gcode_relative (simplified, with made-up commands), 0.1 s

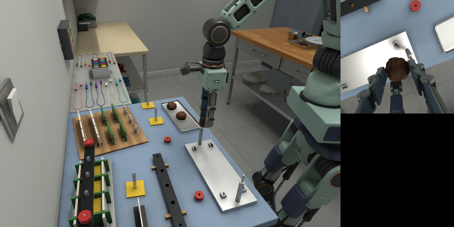R 459 103 160, 1 0 -100, 22 -97 0, 45. Base. Camera 556 768 586, 3 -85 -53, -100 -4 1

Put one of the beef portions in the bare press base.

G91 G1 X-3.5 Y9.6 Z-18.1 A0.1 B0.0 C1.8 S44.2
